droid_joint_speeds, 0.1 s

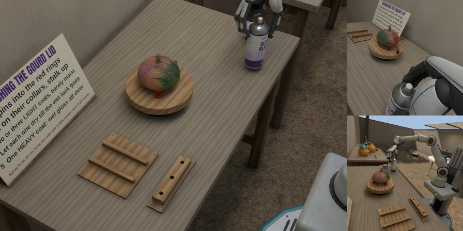R joints 50 30 72 7 104 -107, 535 -328 951, -15 29 -95, 91 42 -1, 57, tips 21 26 177, 33 105 178, 8 105 178, -14 58 80, -31 59 73. Torso joints 367. Base. Camera 168 902 1920, 33 -58 -74, -87 -49 0

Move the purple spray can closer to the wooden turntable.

[-0.22, -0.25, 0.41, 0.37, -0.62, 0.54, 0.69, 0.000, 0.000, 0.000, 0.000, 0.000, 0.000, 0.000, 0.000, 0.000, 0.000, 0.000, 0.000, 0.000, 0.000, 0.000, -0.001, 0.000, 0.000, 0.00]
